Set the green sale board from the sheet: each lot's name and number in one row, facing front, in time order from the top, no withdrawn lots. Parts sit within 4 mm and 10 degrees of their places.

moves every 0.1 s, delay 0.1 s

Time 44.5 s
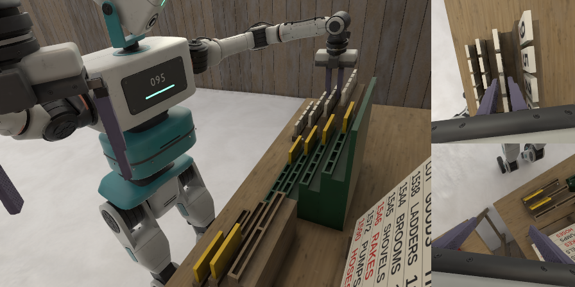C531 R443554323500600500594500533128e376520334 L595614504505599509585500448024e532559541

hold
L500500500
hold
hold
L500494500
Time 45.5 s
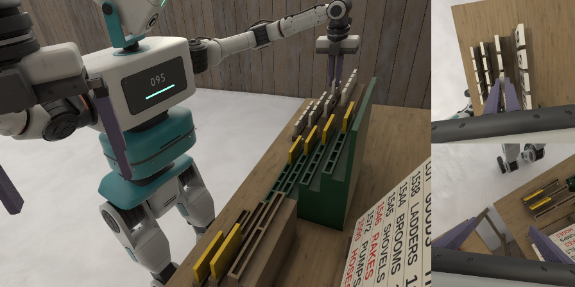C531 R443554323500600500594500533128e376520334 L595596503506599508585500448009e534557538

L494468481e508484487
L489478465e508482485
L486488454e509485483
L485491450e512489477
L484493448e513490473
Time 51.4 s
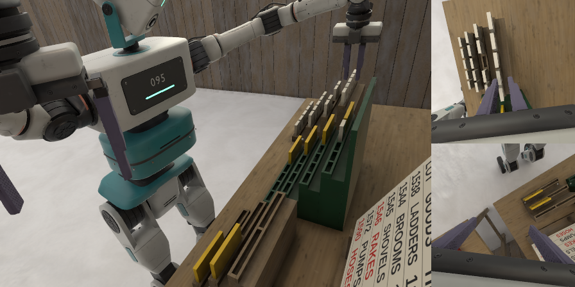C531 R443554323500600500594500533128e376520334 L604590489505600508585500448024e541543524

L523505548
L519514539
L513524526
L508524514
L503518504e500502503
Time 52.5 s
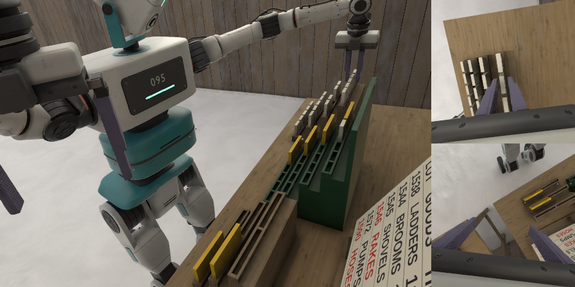C531 R443554323500600500594500533128e376520334 L613602507505599509585500448024e540547528

hold
hold
hold
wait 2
L500495500
L500487500
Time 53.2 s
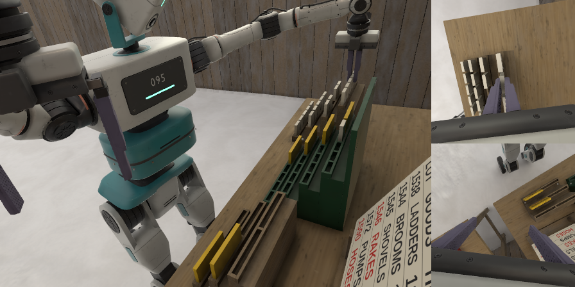C531 R443554323500600500594500533128e376520334 L613601507505599509585500448009e540547528

L500473500
L500459500
L497455495
L493458487
L487470474
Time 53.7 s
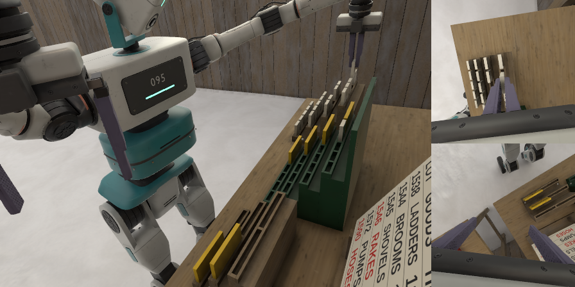C531 R443554323500600500594500533128e376520334 L612583505505599508585500448009e541539522

L480483460e499490495
L476493453
L474498451
L474501450
L475501449
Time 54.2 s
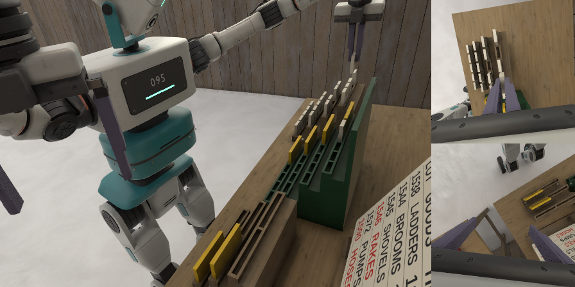C531 R443554323500600500594500533128e376520334 L599576480506599509585500448009e542537519

L474500449
L474499450e503490480
L474500450e501485478
L475499450e501486474
L475499450e502490470
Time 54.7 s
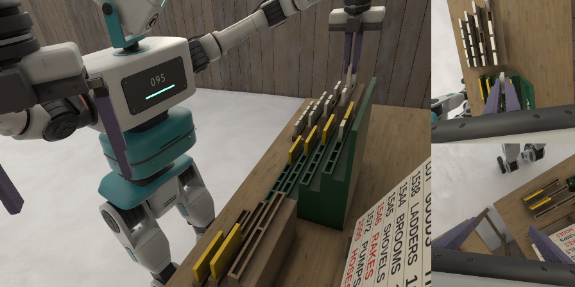C531 R443554323500600500594500533128e376520334 L587576455506599510585500448009e544531506

L475500450e502494468
L475500450e500493466
L475500450e498493464
L474501450e497495462
L475503451e495497462
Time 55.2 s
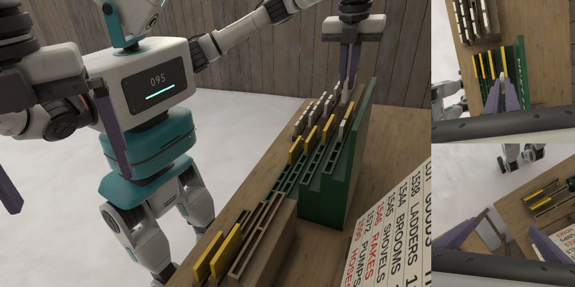C531 R443554323500600500594500533128e376520334 L573576427505599509585500448009e543528487

L480514460e496502470
L486528472e500509482
L493536485e504514494
L498539495e506516502
L500532500
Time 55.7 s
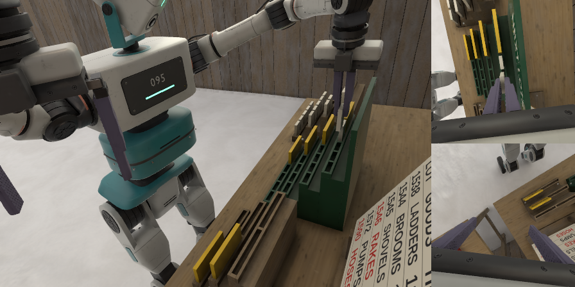C531 R443555323500600500594500533128e376520334 L565588411506599509585500448009e544532477

L500521500
L500511500
hold
hold
hold
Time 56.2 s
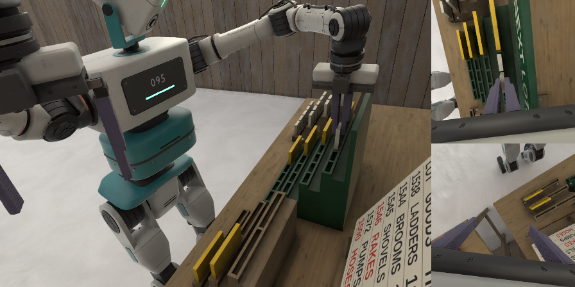C531 R443554323500600500594500533128e376520334 L565597411505599509585500448009e545535478

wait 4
L500501500
L500504500
L500506500
L500506500
L500505500
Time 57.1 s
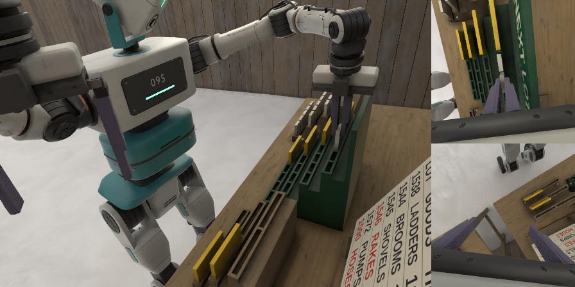C531 R443554323500600500594500533128e376520334 L565599411505599509585500448009e545536478

L500505500
L500505500
hold
hold
L500500500500500500515
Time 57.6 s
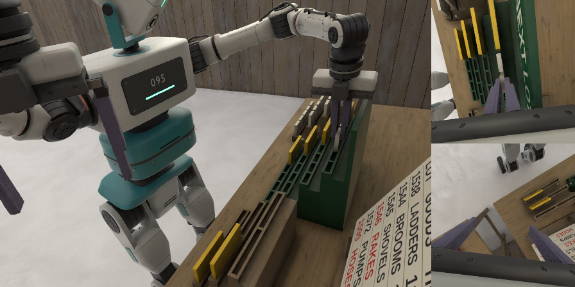C531 R443554323500600500594500533128e376520334 L565601411505599509585500448009e546537478

hold
hold
hold
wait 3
L500496500
L500489500
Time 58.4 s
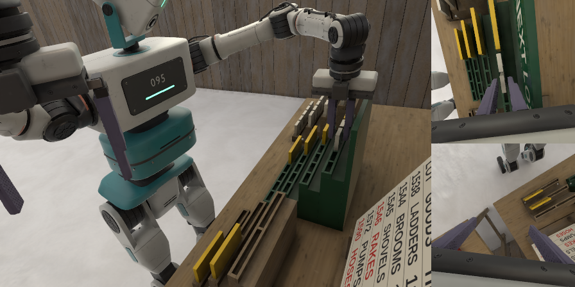C531 R443554323500600500594500533128e376520334 L565599411505599509585500448024e546537478

L501478503
L502468507
L504469519e498485516
L506480534e501490530
L509493544e503500541
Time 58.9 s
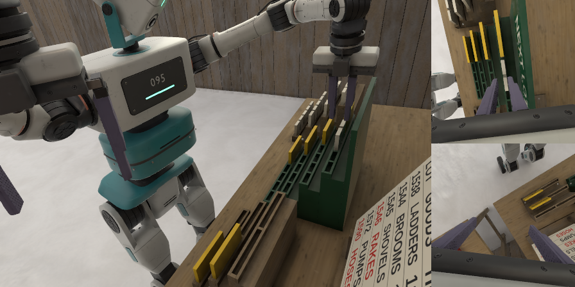C531 R443555323500600500594500533128e376520334 L567586422506599509585500448024e545531486

L510505549e503507546
L510511550e501510547
L510514550e499513545
L510514550e496514544
L510514550e493515543
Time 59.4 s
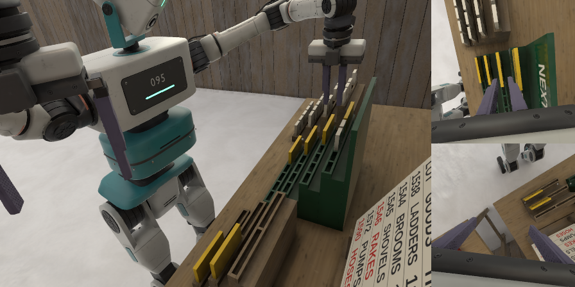C531 R443554323500600500594500533128e376520334 L573593449506599508585500448024e544537511

L510514550e490516542
L510514550e488516539
L510514550
L510515550
L510515550
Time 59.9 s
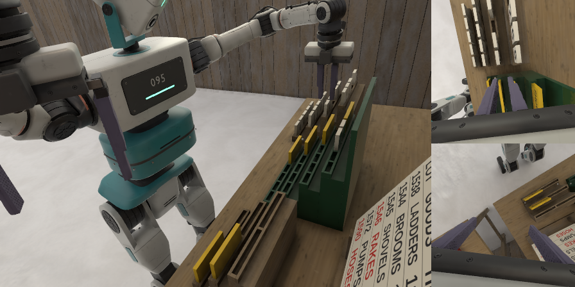C531 R443554323500600500594500533128e376520334 L578601477505599508585500448024e537547533

L510514550
L510515549
L510517549
L510522546
L509529541
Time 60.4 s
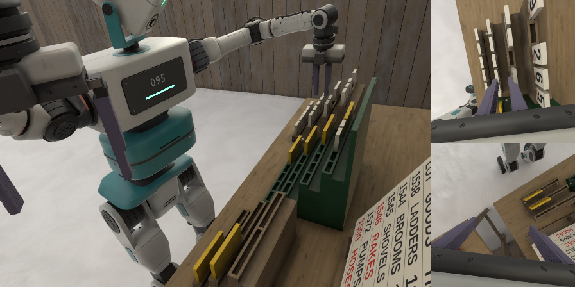C531 R443554323500600500594500533128e376520334 L583611503505600508585500448024e526556547

L506534530
L504535518
L502528508
L500520502
L500511499
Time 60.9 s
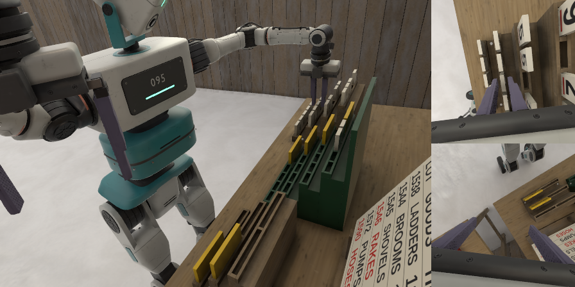C531 R443554323500600500594500533128e376520334 L584626510505599509585500448024e522559551

hold
L500500500
hold
L500500500500500500476
hold
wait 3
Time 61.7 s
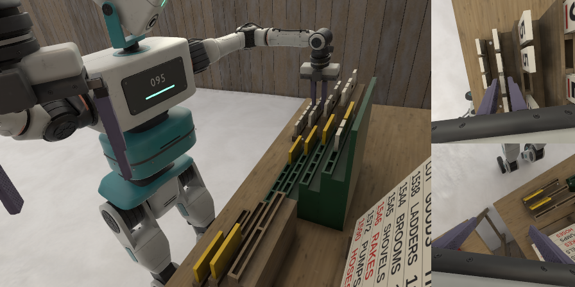C531 R443554323500600500594500533128e376520334 L584627510505599509585500448009e522559551

hold
hold
L500495500
L500487500
L500475500
L500462500
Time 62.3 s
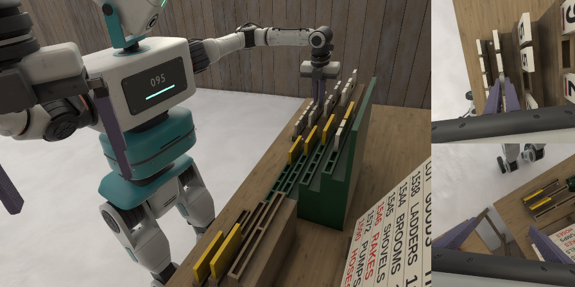C531 R443554323500600500594500533128e376520334 L584621510506599509585500448009e522559551

L499454495
L497451488
L494455477
L491464464
L490474455e518481478
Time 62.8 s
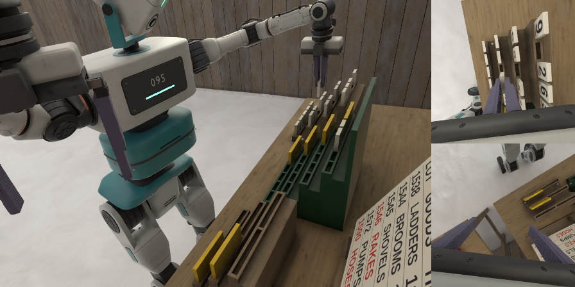C531 R443554323500600500594500533128e376520334 L582597500506599509585500448009e528554545

L488482450e518479476
L487486449e517480474
L487488448e517482471
L488488448e516481468
L488488448
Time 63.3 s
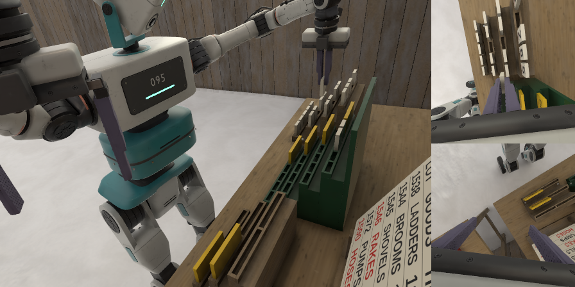C531 R443554323500600500594500533128e376520334 L576589475506599510585500448009e538543530

L488488448
L487488448
L487488448
L488487448e505482458
L488487449e502482456
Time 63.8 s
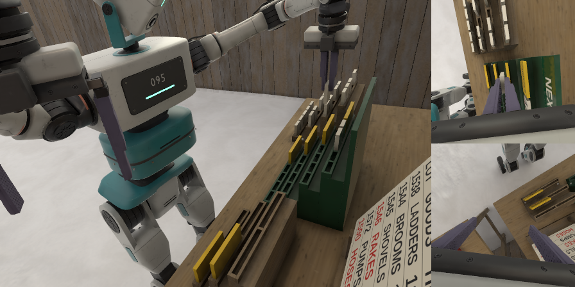C531 R443554323500600500594500533128e376520334 L569582447505599510585501448009e544533507

L488487448e500485455
L487488448e498488453
L487489448e494489452
L488493449e491492451
L488498449e489496452
